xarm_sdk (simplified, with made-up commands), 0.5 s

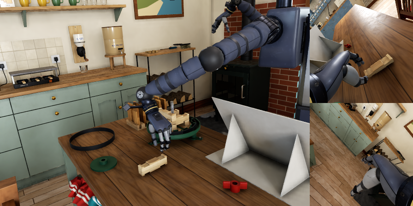R 530 -302 489, 0 0 -100, 100 0 0, 96, tips 15 -12 123, 21 106 124, 4 106 125, -13 107 122, -28 104 102. L 299 690 89, 0 0 -100, 97 -24 0, 41, tips 15 -19 124, 24 -75 126, 7 -76 126, -10 -40 66, -21 -39 59. Base. Camera -306 1357 560, 64 -70 -30, -75 -66 -7
right.set_servo_cartesian([530.1, -302.2, 489.2, 180.0, 0.0, 90.0])
right.set_gripper_position(850)
right.move_thumb(15.0, -12.0, 123.1)
right.move_index(21.1, 105.6, 124.2)
right.move_middle(4.0, 106.3, 125.3)
right.move_ring(-12.5, 106.7, 121.6)
right.move_little(-28.1, 104.4, 102.2)
left.set_servo_cartesian([299.3, 690.4, 89.5, -179.9, 0.3, 76.1])
left.set_gripper_position(367)
left.move_thumb(14.6, -18.8, 124.2)
left.move_index(23.5, -74.7, 125.8)
left.move_middle(6.7, -75.7, 125.6)
left.move_ring(-10.2, -40.3, 66.0)
left.move_little(-21.2, -38.8, 59.4)
base.move(0.0, 0.0, 0.0)

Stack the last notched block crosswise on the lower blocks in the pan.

right.set_servo_cartesian([530.2, -302.3, 489.1, 180.0, 0.0, 90.0])
left.set_servo_cartesian([296.4, 698.0, 72.8, -180.1, 0.0, 79.5])
left.set_gripper_position(364)
left.move_thumb(14.8, -19.4, 124.2)
left.move_index(23.5, -74.2, 125.8)
left.move_ring(-10.3, -40.2, 66.0)
left.move_little(-20.7, -38.6, 59.7)
